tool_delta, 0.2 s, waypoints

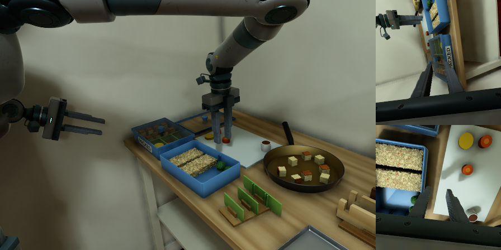R 82 432 835, 0 100 -1, 79 1 61, 40. L -338 355 840, 82 45 37, -39 89 -22, 30. Base. Camera 512, -4 41 91, 100 9 0

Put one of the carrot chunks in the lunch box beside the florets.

R544553506499500500500 L500500500 B500500500
